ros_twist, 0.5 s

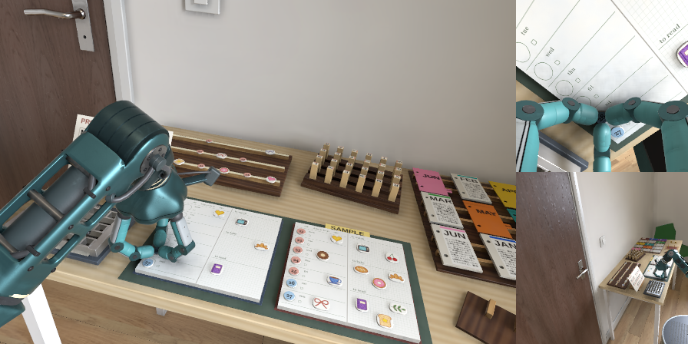R 313 -88 7, 0 0 -100, -98 -21 0, 11, tips 0 -14 136, 12 7 135, -12 7 136. Base. Camera -62 -282 410, 85 11 -51, 18 -98 8

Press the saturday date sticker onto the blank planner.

twist: {linear: {x: 0.000, y: 0.000, z: 0.007}, angular: {x: 0.00, y: 0.00, z: 0.00}}
gripper: {position: 0.013}
thumb: {thumb_x: 0.000, thumb_y: 0.002, thumb_z: 0.002}
index: {index_x: 0.000, index_y: 0.000, index_z: 0.002}
middle: {middle_x: 0.001, middle_y: 0.001, middle_z: 0.001}
cmd_vel: {linear: {x: 0.000, y: 0.000}, angular: {z: 0.000}}
